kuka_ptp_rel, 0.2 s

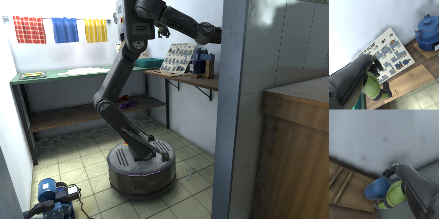R joints 56 27 -26 41 39 -56 -4, 687 -381 873, 0 0 -100, 100 -3 0, 76, tips 15 1 125, 23 92 125, 6 92 125, -10 40 66, -21 39 60. L joints 54 98 -44 143 69 -72 60, 347 339 1064, 0 0 -100, -99 -15 0, 20, tips 17 -23 106, 17 -71 107, 6 -44 74, -9 -40 66, -22 -39 60. Torso joints 456. Base. Camera -316 -1296 1027, 35 88 -32, 93 -38 -3

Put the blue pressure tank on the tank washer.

R: PTP_REL {A1 -0.17, A2 -0.17, A3 0.00, A4 -0.33, A5 -0.03, A6 0.44, A7 -0.10}
R: GRIP(76.5)
L: GRIP(19.9)
